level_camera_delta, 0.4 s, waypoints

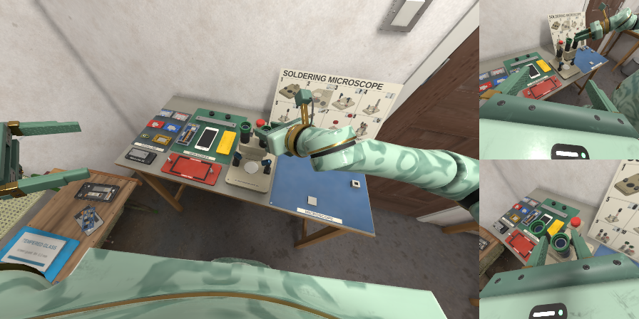R 76 324 328, -40 52 76, 88 -3 48, 46. L -305 233 185, 76 38 52, 53 10 -84, 110. Base. Camera 1331, 0 82 57, 100 0 0

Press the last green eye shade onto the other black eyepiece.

R502497497500500500500 L500500500 B500500500
